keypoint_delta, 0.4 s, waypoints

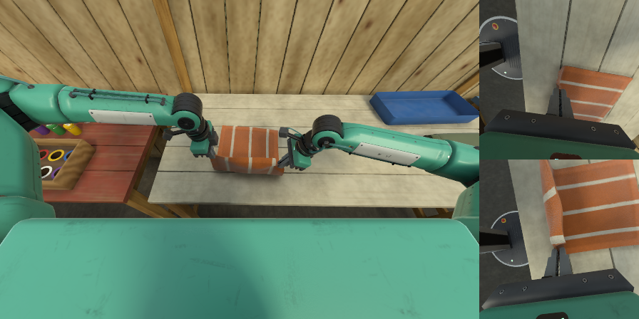R 157 519 303, -37 93 6, 6 -4 100, 4. L -101 485 323, 14 99 3, 6 -4 100, 3. Base. Head 0 58. Camera 1438, 0 85 53, 100 0 0

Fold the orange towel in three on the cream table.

R499524492499500496499502487 L498525496500502490499499481 B500500500 E500500
